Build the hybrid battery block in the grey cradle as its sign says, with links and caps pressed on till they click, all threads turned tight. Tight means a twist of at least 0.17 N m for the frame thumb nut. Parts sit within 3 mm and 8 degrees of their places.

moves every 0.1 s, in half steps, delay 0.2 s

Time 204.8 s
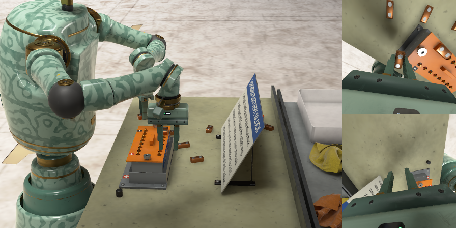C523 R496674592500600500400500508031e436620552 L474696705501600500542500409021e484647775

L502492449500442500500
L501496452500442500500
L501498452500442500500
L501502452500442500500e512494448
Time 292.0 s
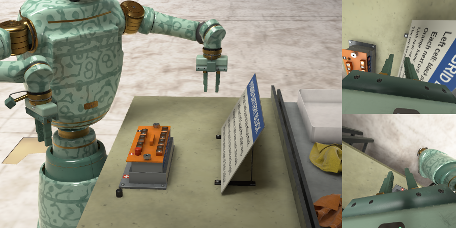C523 R405674605500600500435500576031e335620620 L536673711500600500599500489030e533637781

hold
hold
R518510505502498499506
R543524509502494496500
R571548514505490494500
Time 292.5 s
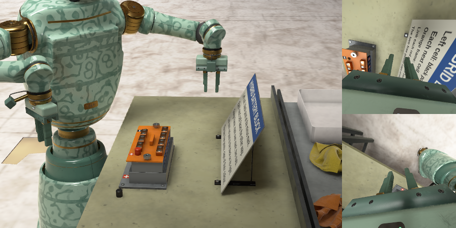C523 R405674605500600500435500576031e336620620 L536673711500600500599500489030e533637780

R590566517507488493500
R601578519509486491500
R607582520508484490500
R608582522508484490500
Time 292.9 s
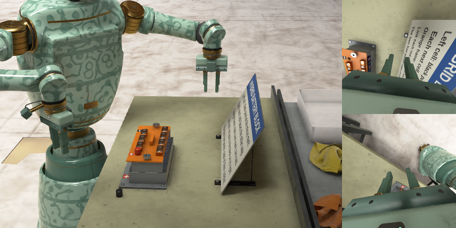C523 R421685608504600505429499571037e350628616 L536673711500600500599500489030e533637780

R608582522508486490500 L498500501
R603578521506486491500
R593572518507488493500
R571554514505490494500
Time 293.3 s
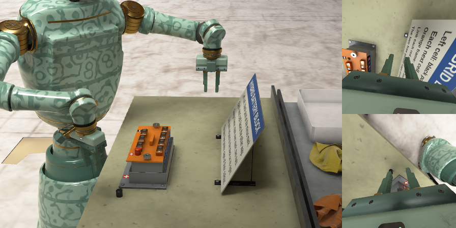C523 R443703612508599512422499563037e371640618 L536673711500600500599500489030e533637780

R549536510503494493500
R525516504
hold
R500500500500500500500
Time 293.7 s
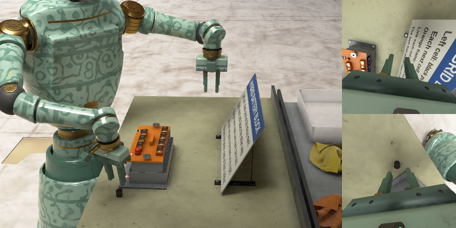C523 R457713615511598516418500558037e382646622 L536673711500600500599500489030e533637780

hold
hold
R496518498
R494538495
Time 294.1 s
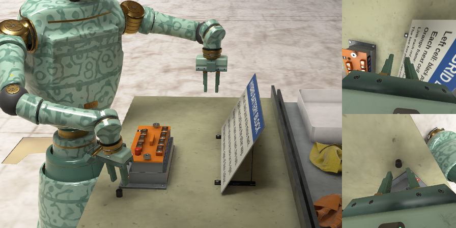C523 R457714615511598517418500558037e382646622 L536673711500600500599500489030e533637780

R495546496499500498500
R497538500
R498524501
R498512501
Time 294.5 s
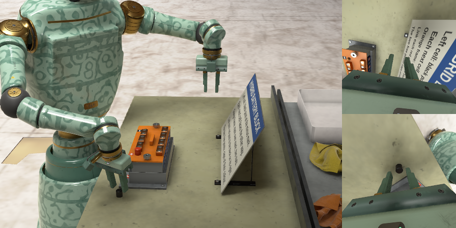C523 R457721614512598516418500557037e382650624 L536673711500600500599500489030e533637780

R500504500
hold
hold
R498498501500500500463
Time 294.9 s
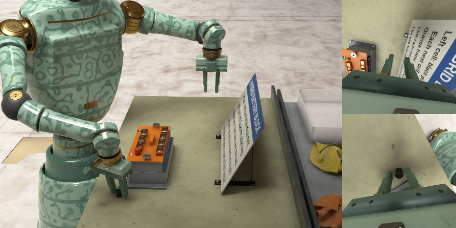C523 R456724614512598516418500557037e383651624 L536673711500600500599500489030e533637780

hold
hold
R500500500
hold
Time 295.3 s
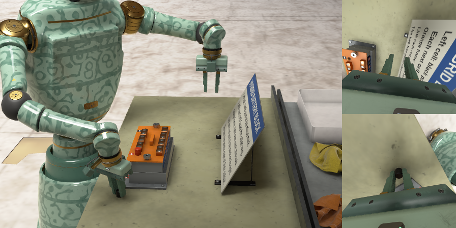C523 R456724614512598516418500557019e383651624 L536673711500600500599500489030e533637780

hold
R498474501
R500446503
R502416510500498500500e489454478
R506398525500494500500
R510392549501490502500
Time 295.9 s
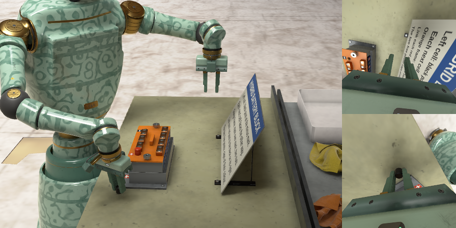C523 R456717614512598516418501558019e381646621 L536673711500600500599500489030e533637780

R517400573501484502500
R522418594501480502500
R525436609501478502500
R528454620501476502500
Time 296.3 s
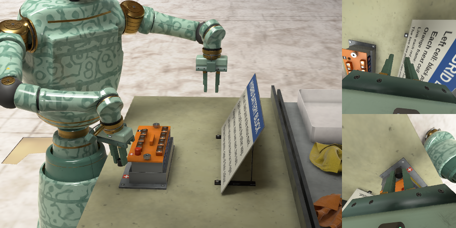C523 R459695626511598516414501550019e382636618 L536673711500600500599500489030e533637780

R530466623500474500500
R531478627502474499500
R531488627502474499500
R530502626501474502500
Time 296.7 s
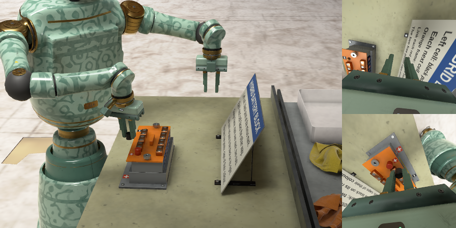C523 R466687650507598518406501534019e394633621 L536673711500600500599500489030e533637780

R530512623500476500500
R528524613502478499500
R523534599502480499500
R515538563502486499500
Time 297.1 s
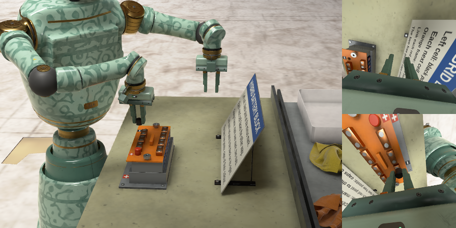C523 R472688676503598519401500517019e410635631 L536673711500600500599500489030e533637780

R507538531
R501522509
hold
hold
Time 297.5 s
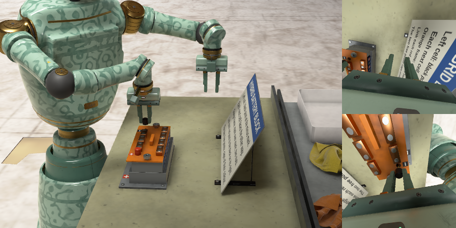C523 R475696688502598520400500509019e414640636 L536673711500600500599500489030e533637780

hold
R499504498
R498508497
R498510497499502498500
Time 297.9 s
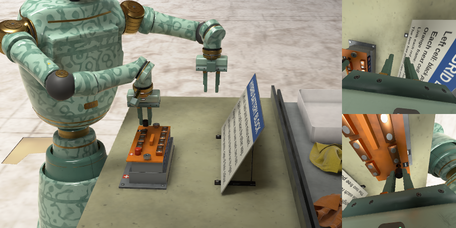C523 R475696688502598520400500509019e414640636 L536673711500600500599500489030e533637780

R498510497
R499512498
R500512500
R500510500
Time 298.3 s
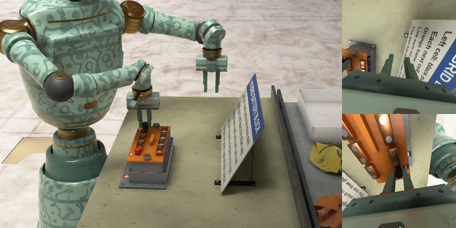C523 R475699687503598520400501510019e413642636 L536673711500600500599500489030e533637780

R500514500
R500512500
R499512498
R499518498498500501500
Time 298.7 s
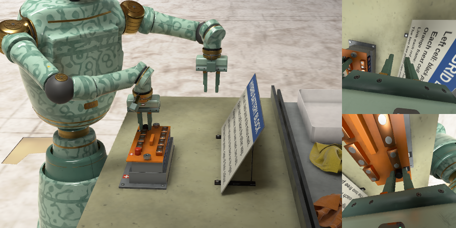C523 R475700687503598520400501510019e413643637 L536673711500600500599500489030e533637781

R499522498
R499526498
R499532498
R502500499500500500500
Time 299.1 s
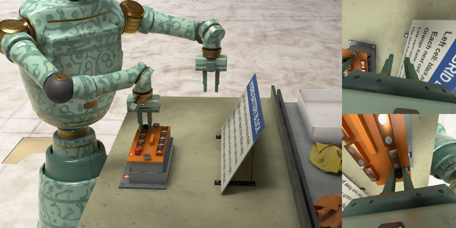C523 R475700687503598520400501509019e413643637 L535673711500600500599500489030e533637780

R499498498
hold
hold
hold
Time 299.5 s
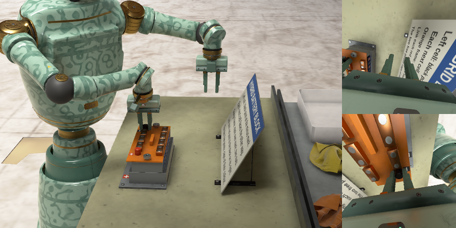C523 R475701687503598520400501509019e413643637 L536674711500600500599500489030e533637780

L500500500
hold
R499496498498500501500
R499492498
hold
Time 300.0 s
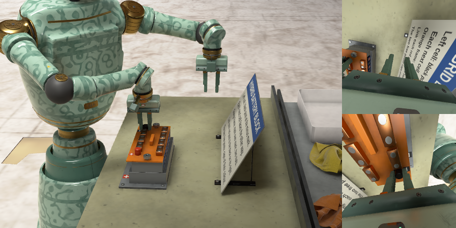C523 R475700687503598520400501509019e413643637 L536673711500600500599500489030e533637781

R498496501
hold
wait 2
R500504500
R500508500
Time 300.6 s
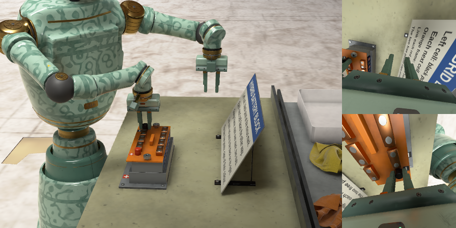C523 R475700687502598519400500509019e413642636 L536673711500600500599500489030e533637780

R498510501
R499512498
R500514500
R500518500
